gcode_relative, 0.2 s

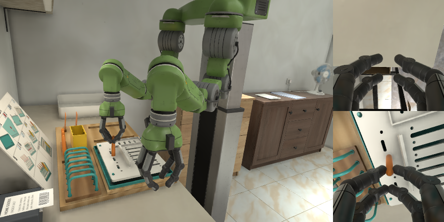R 465 101 919, 0 4 -100, -97 26 1, 8, tips 18 -9 147, 18 14 147, -18 5 146, -18 -7 146. L 437 460 956, 0 0 -100, -100 1 0, 18, tips 18 16 146, 18 -17 147, -18 -17 147, -18 17 147. Base. Camera 653 882 1274, -45 -85 -28, -89 45 7

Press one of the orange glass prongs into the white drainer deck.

T1 G91 G1 X-0.3 Y-0.5 Z-0.2 A0.0 B0.0 C0.0 S8.5
T1 M100 (thumb) 0.0 -3.1 -0.3
T1 M100 (index) 0.0 2.3 0.3
T1 M100 (middle) 0.0 2.3 0.2
T1 M100 (ring) 0.0 -2.9 -0.3
T2 G91 G1 X0.0 Y0.0 Z0.0 A0.0 B0.0 C0.0 S17.4
